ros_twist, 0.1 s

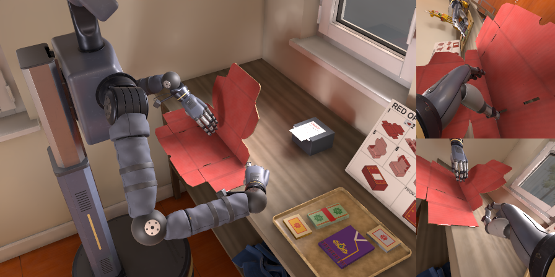R 420 -323 806, 28 41 -87, 49 72 50, 0, tips 33 78 95, 29 110 121, 5 40 64, -9 38 59, -22 37 55. L 416 55 808, 42 4 -91, -10 100 0, 96, tips 15 12 123, 21 -106 124, 4 -107 125, -13 -107 122, -28 -104 102. Base. Camera -115 -1161 1808, 32 71 -63, 89 -45 -5

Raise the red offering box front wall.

right_twist: {linear: {x: 0.000, y: 0.000, z: 0.000}, angular: {x: 0.00, y: 0.00, z: 0.00}}
right_gripper: {position: 0.000}
right_thumb: {thumb_x: 0.000, thumb_y: 0.000, thumb_z: 0.000}
right_index: {index_x: 0.000, index_y: 0.000, index_z: 0.000}
right_middle: {middle_x: 0.000, middle_y: 0.000, middle_z: 0.000}
right_ring: {ring_x: 0.000, ring_y: 0.000, ring_z: 0.000}
right_little: {little_x: 0.000, little_y: 0.000, little_z: 0.000}
left_twist: {linear: {x: 0.000, y: 0.000, z: 0.000}, angular: {x: 0.00, y: 0.00, z: 0.00}}
left_gripper: {position: 0.096}
left_thumb: {thumb_x: 0.000, thumb_y: 0.000, thumb_z: 0.000}
left_index: {index_x: 0.000, index_y: 0.000, index_z: 0.000}
left_middle: {middle_x: 0.000, middle_y: 0.000, middle_z: 0.000}
left_ring: {ring_x: 0.000, ring_y: 0.000, ring_z: 0.000}
left_little: {little_x: 0.000, little_y: 0.000, little_z: 0.000}
cmd_vel: {linear: {x: 0.000, y: 0.000}, angular: {z: 0.00}}
